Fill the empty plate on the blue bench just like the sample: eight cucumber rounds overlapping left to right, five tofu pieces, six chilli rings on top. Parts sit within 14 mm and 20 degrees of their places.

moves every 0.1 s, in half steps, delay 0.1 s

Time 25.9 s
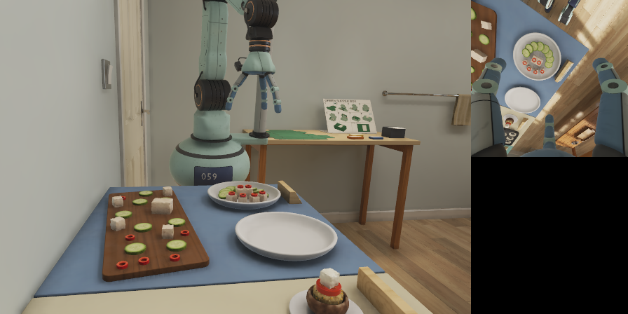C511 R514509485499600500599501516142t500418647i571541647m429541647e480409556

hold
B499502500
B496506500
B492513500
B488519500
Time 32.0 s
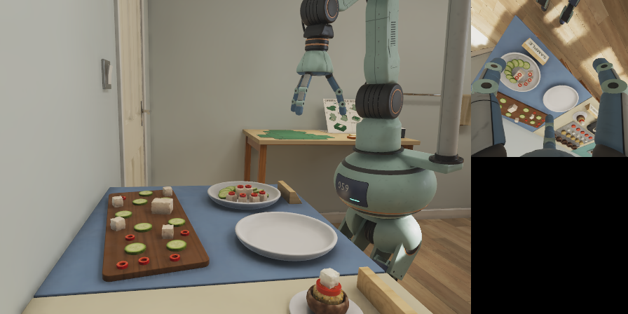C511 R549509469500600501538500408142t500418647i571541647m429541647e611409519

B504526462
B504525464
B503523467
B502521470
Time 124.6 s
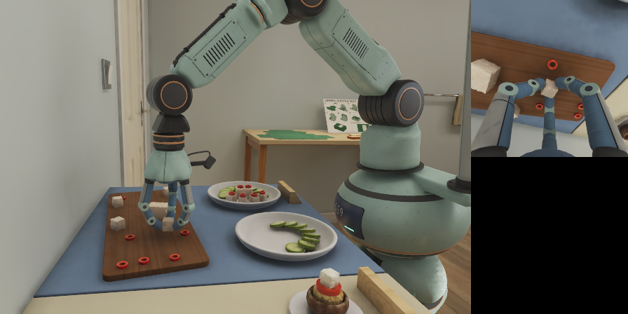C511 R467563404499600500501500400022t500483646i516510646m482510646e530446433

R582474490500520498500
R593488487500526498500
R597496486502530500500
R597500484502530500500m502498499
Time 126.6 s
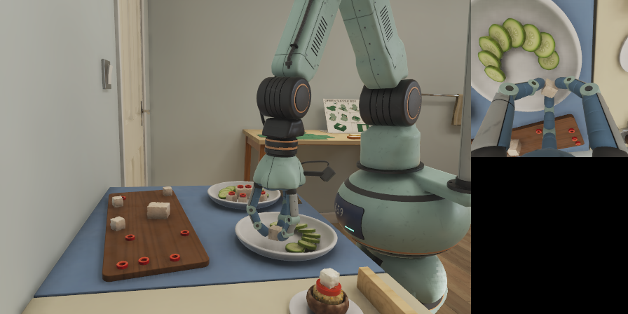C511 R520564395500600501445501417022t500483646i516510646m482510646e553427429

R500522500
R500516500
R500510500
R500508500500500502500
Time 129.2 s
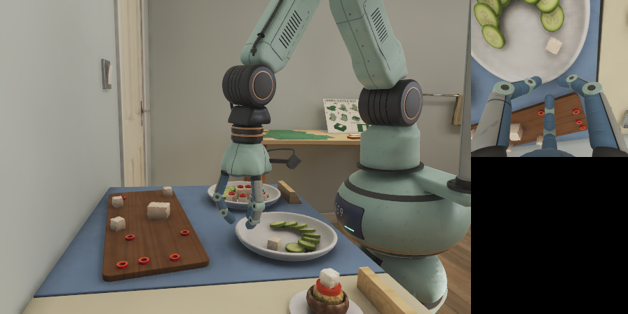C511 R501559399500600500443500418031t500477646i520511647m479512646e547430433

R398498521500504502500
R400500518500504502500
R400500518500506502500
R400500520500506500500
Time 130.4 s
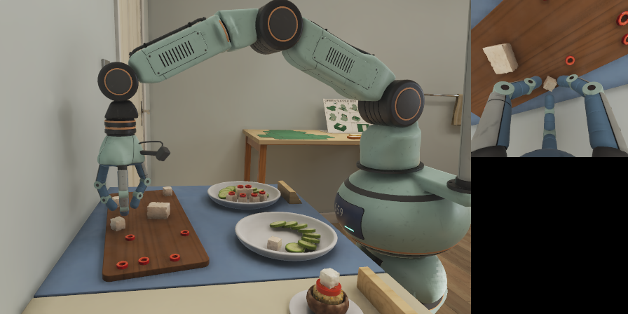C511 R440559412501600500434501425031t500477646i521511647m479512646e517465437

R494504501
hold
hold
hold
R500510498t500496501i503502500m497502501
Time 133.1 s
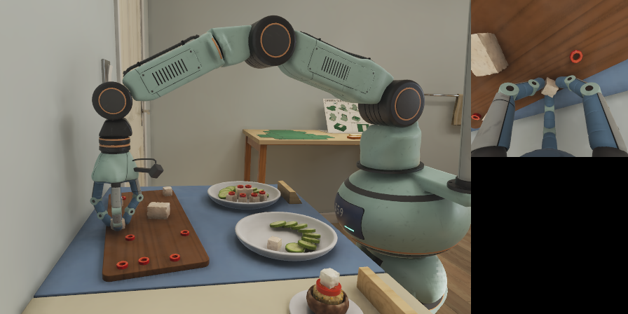C511 R438568412500600500433500426021t500482646i517509646m484509647e514472436

R504474499t500501500i495500499
R508462498
R528458496500502500500
R560464492500506500500m504499498
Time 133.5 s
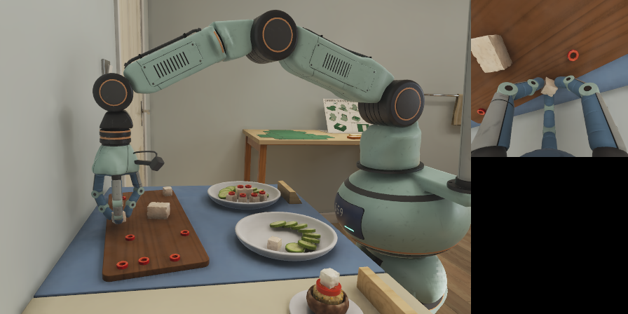C511 R439562412500600500433500426020t500482646i516509647m484508647e517464437

R584474489500510500500
R595486487500514500500
R600496488502516498500i496499498
R600500488502514498500
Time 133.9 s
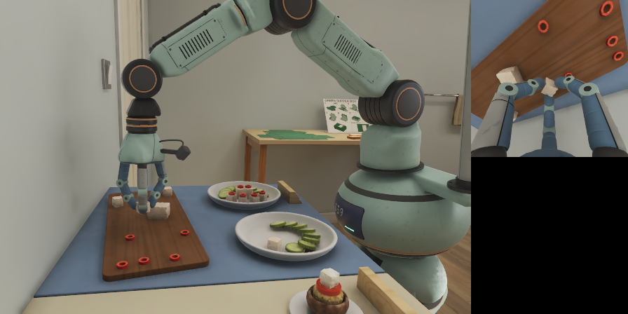C511 R454557410499600500428499430020t500482646i516509647m484508647e525450436

R599500486500514498500
R601500486500516498500i497499499
R602500488500516498500
R600502488500514498500
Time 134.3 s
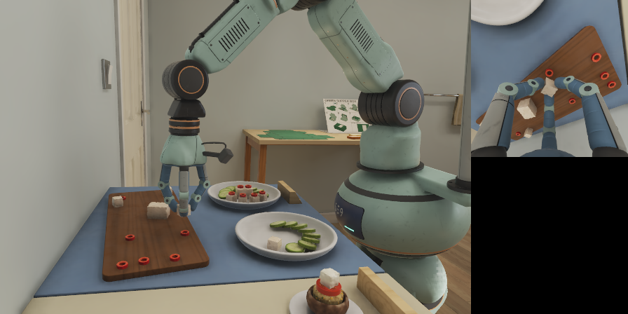C511 R476557406499600500421500439020t500482646i516509646m484508647e536438436

R600502488500514498500
R601500486500514498500t500502499
R597502486500516498500
R589508488502516498500
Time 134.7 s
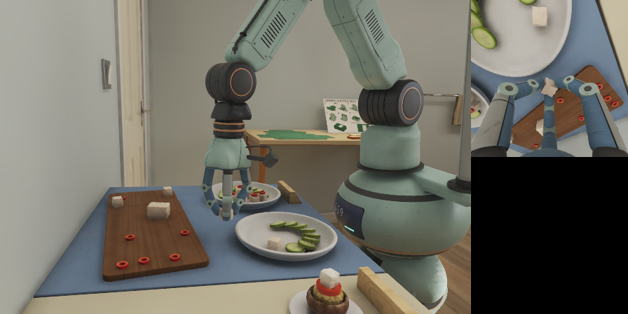C511 R498557403499600500415499448020t500482646i516509647m484508647e547429435

R570514492502514498500
R544518495500510500500t500501500
R520516498500506500500
R508510498
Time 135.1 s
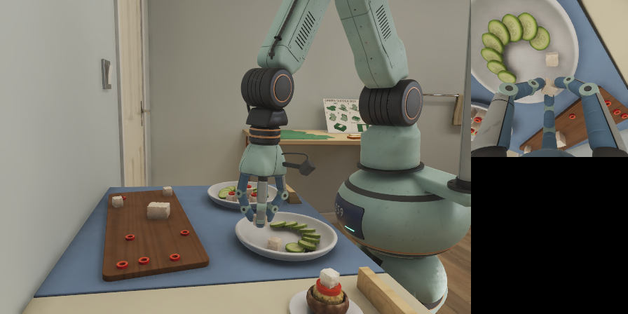C511 R513560401499600501410500457020t500482646i516509647m484508647e552426434

hold
hold
hold
R500512500500502500500
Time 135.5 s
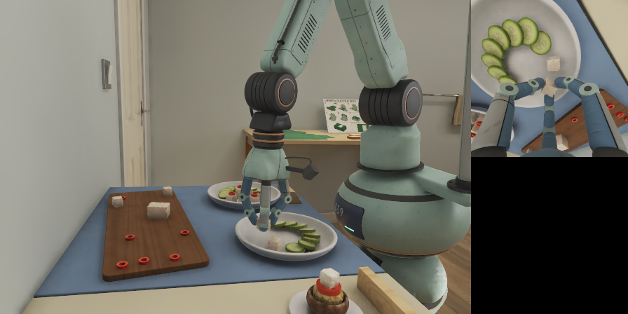C511 R514561401500600501409500458020t500482646i516509647m484508647e552426433

R500522498
R502526498500502500500
R500524498
R500520502
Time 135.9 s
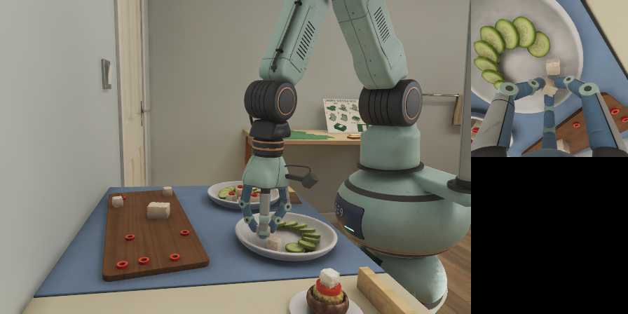C511 R514565401500600501409500459020t500482646i516509647m484508647e550428431

R500514500
R500510500
R500508500
hold
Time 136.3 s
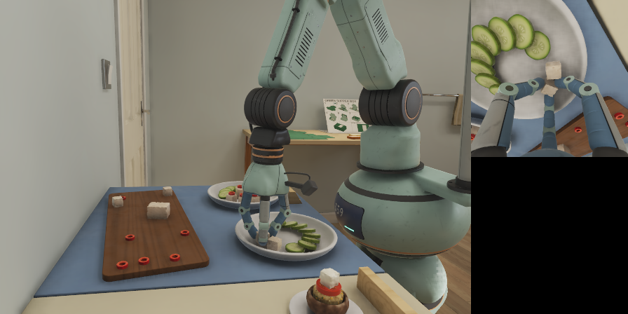C511 R514568401500600501409500459020t500482646i516509647m484508647e548430430

hold
hold
Ri498499499m502499499
Rt500501500i499500500m501500500
Rt500498500i502501500m498501500
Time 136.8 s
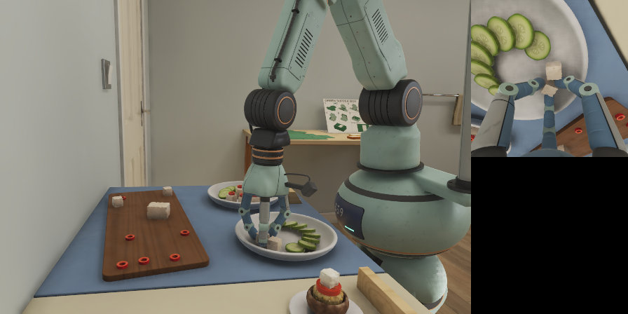C511 R514569401500600501409500459020t500482646i516509647m484508647e548431430

Rt500495500i504502500m496502500
Rt500495500i504502500m496502500
Rm497502500
Ri501501500m498502500
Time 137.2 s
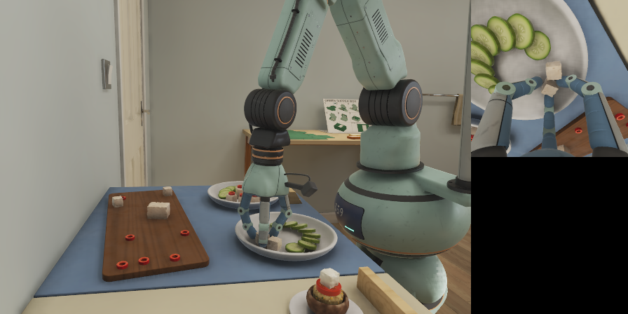C511 R514569401500600501409500459028t500478646i520511647m481510647e548431430

hold
R500494500
R500484500
R495470507
R483456518
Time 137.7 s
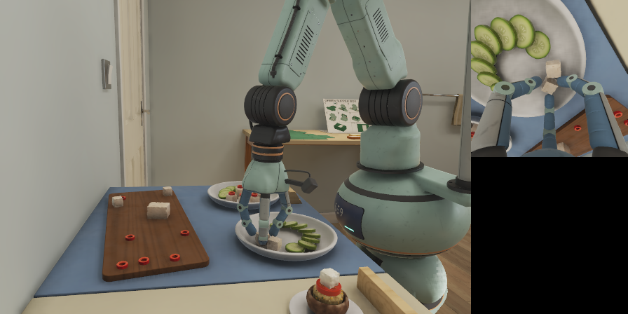C511 R514566401500600501409500459031t500477646i520511647m479512647e549430430

R467458537
R448470557
R437486570
R431494573500502500500
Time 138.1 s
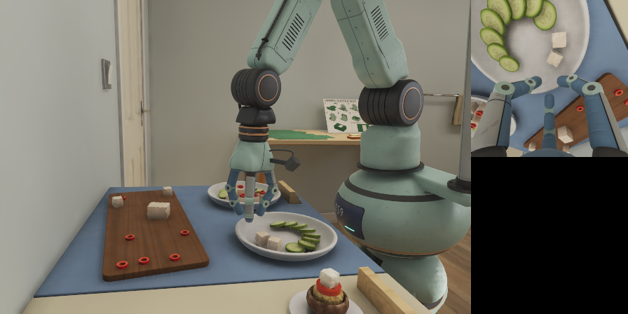C511 R506559411500600500409500459031t500477646i520511647m479512647e550426437

R432498575
R434500575
R434500575
R432500575500502502500
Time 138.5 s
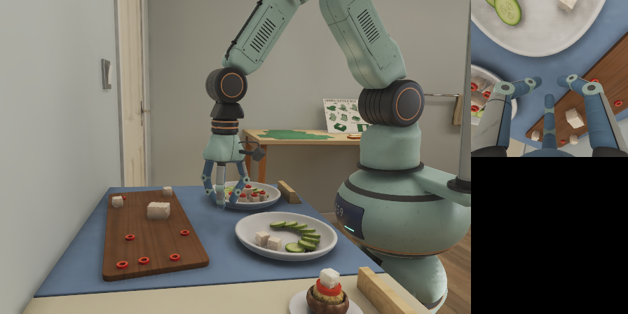C511 R491558427500600500408500460031t500477646i520511647m479512647e545428445

R434500575
R433500573
R433500573502502500500
R434498575
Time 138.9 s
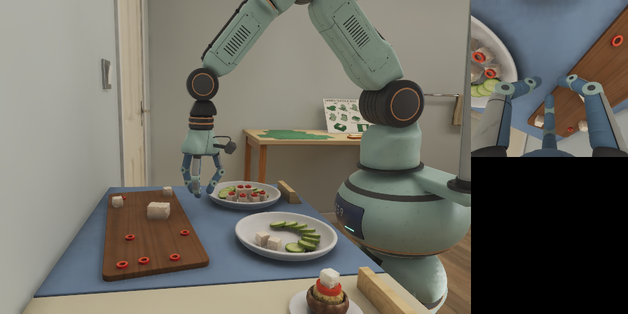C511 R477558443500600500408500461031t500477646i520511647m479512647e538432452

R432500575
R433500573
R435500570500502502500
R442502565
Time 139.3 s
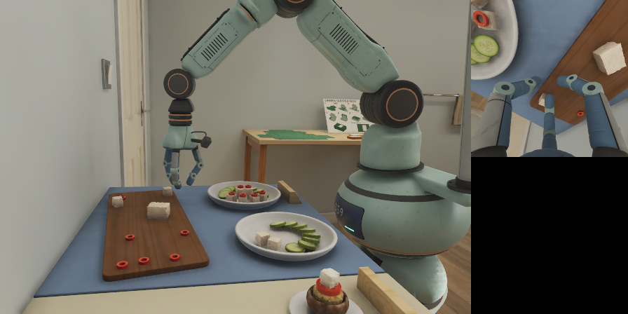C511 R462558459500600500408500462031t500477646i520511647m479512647e530439459

R453504552
R467508537
R482508520
R493506507
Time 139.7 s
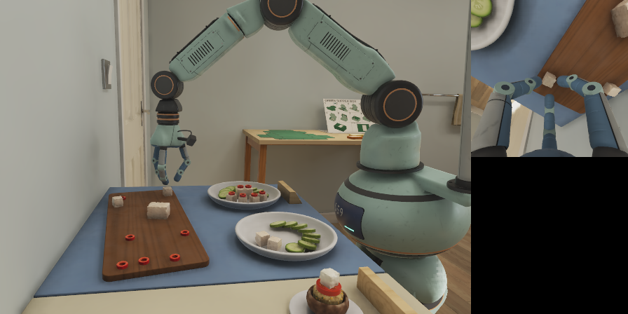C511 R453560470500600500407500462031t500477646i520511647m479512647e525445464

R498504502
hold
hold
hold
R500510498t500495500i504502500m497502500
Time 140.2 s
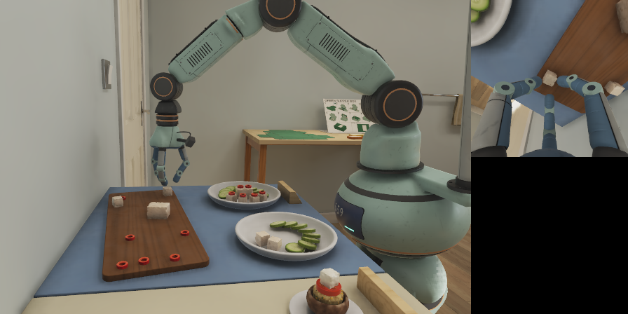C511 R453560470500600500407500462031t500477646i520511647m479512647e524446465

R502520498
R502524498t500496500i503502500
R500524500t500499500
R500522500
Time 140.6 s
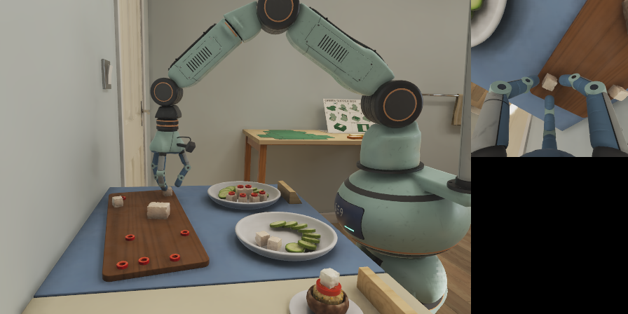C511 R453565470500600500407500462039t500472647i524513647m477514647e522449465

R500516500
R498510500
R500508500
hold
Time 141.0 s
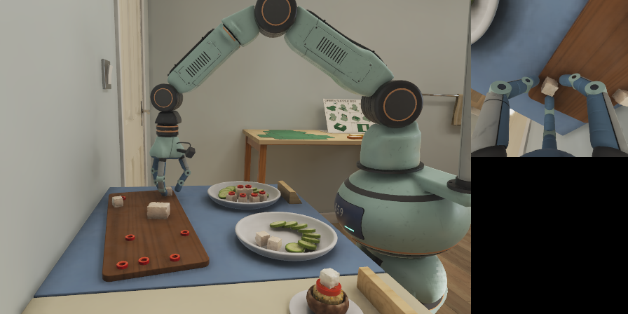C511 R453568470500600500407500462039t500472647i524513647m476514647e521450465

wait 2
Rt500505500i495497500m506497499
hold
Rt500505500i495497500
Rt500505500i495497500m504497500
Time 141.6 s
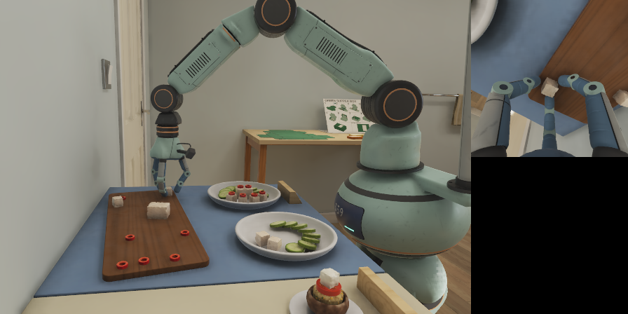C511 R453568470500600500407500462032t500476647i521512647m480512647e521450465

Rt500505500i495497500m504498500
Rt500505500i495497500m504498500
Rt500505500i499500499m500501500
Rt500501500i497499499m501499500
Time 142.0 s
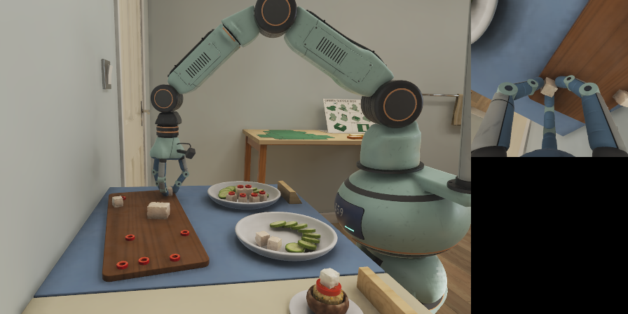C511 R453568470500600500407500462023t500481647i517509648m483510647e521450465

Rt500502499i494498498m504498498
Rm505497498
R500496500t500501499i495498498
R500488500i496498498
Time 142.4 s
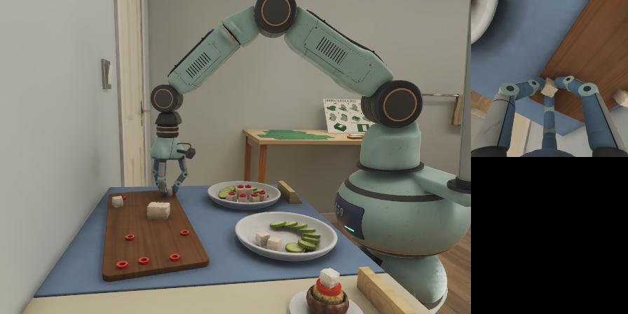C511 R453568470500600500407500462021t500483647i516509647m483509647e521450465

R502474498m504499498
R505462495
R520458480500504500500t500502499i497499499
R543464459500508500500
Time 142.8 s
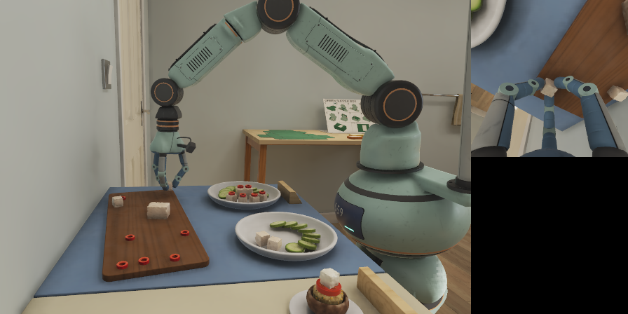C511 R454562469500600500407500463020t500482646i516508647m483509646e525445464

R559474441500512500500
R566488434500516498500
R568496431500516498500
R570500431500516498500
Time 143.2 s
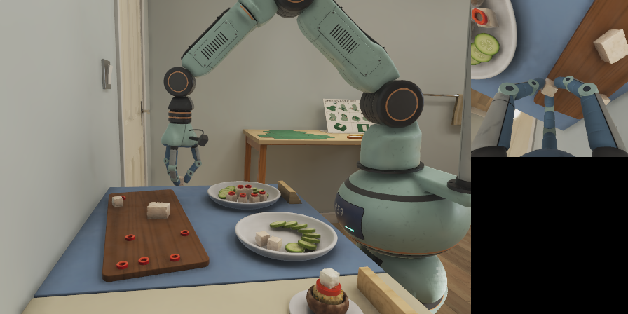C511 R465557458499600500404500470020t500482646i516508647m484509646e531437459

R570500431500518500500
R568500431500518500500
R570500431500516498500
R570502431498516498500
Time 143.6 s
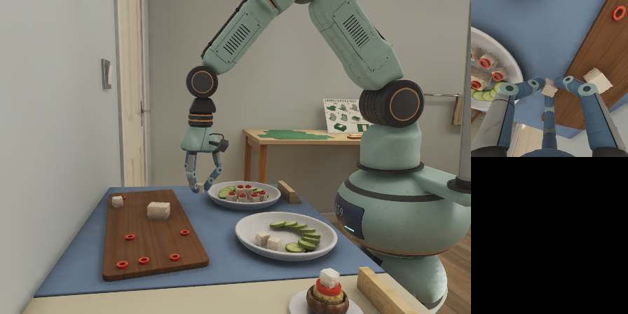C511 R479557443499600501401499483020t500482646i516508647m484509646e539431452

R568502431498518498500
R568500433500518498500
R568500431500516498500
R568502431498516500500
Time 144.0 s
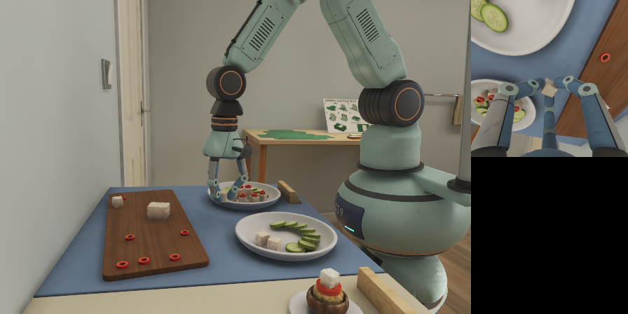C511 R494557428500600501400500496020t500482646i516508647m484509646e546426446

R566504434498518500500
R561508439500518498500
R549512451500516498500
R530518467498512498500
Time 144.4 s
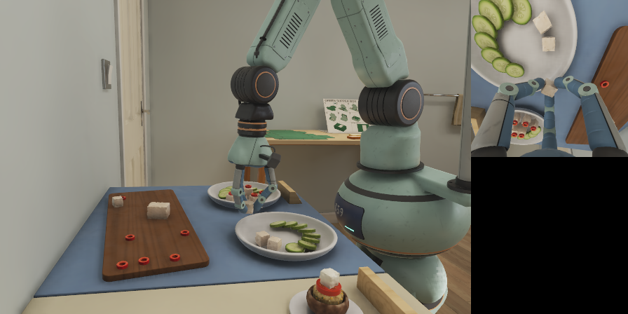C511 R508558414499600501400499509020t500482646i516508647m484509646e552424440

R515516485498508498500
R505510495500504500500
hold
R500502500
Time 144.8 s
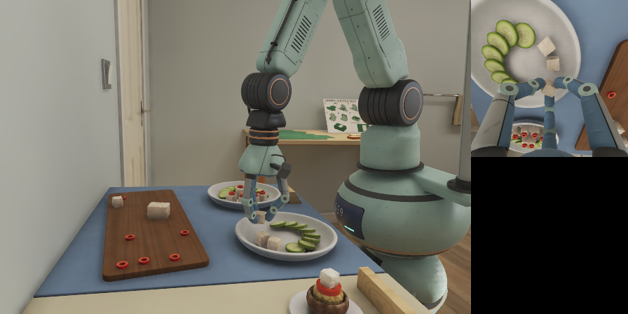C511 R513561409500600500401500515020t500482646i516508647m484509646e552425437

hold
hold
hold
R496510501500498500500
R494520501500494500500
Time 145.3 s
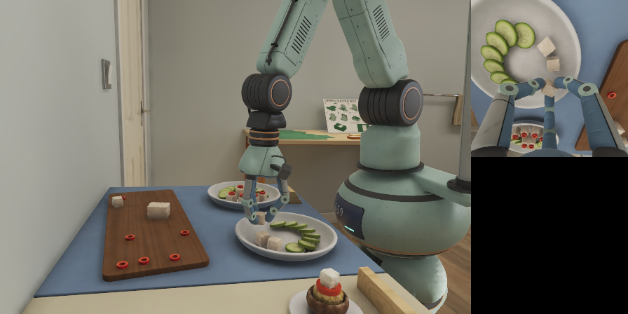C511 R513561409500600500401499515020t500482646i516508647m484509646e552425437

R494524501
R498524500
R500520500
R500516500
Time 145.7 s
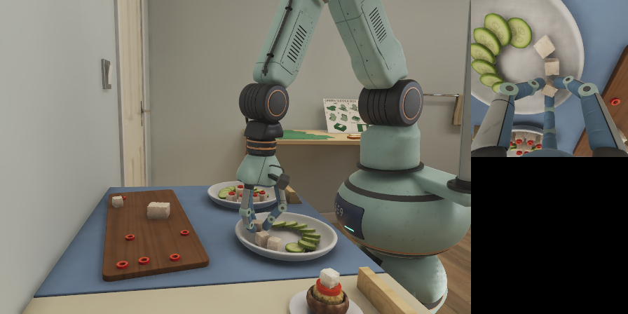C511 R512567409500600500401500512020t500482646i516508647m484509646e548428435

R500510500
R500506500
R500504500
hold
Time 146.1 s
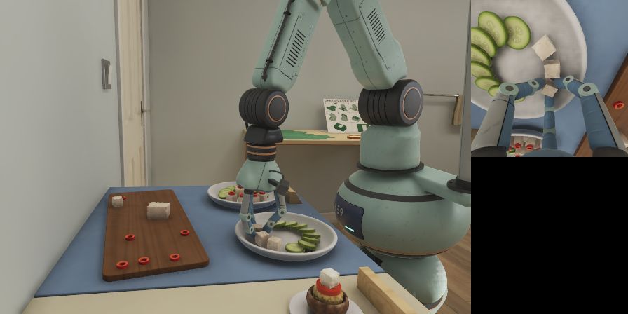C511 R512569409500600500401500512020t500482646i516508647m484509646e547430434

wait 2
Rt500501500i499499500m501499500
Rt500499500i499500500m501500500
Rt500498500i502501500m498501500
Rt500496500i504502500m496502500
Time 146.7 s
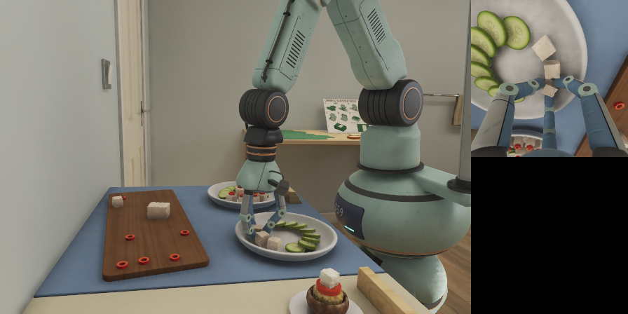C511 R512569409500600500401500512021t500482646i516509647m483509647e547430434

Rt500496500
Ri504502500
Rm500501500
Rt500499500i501501499
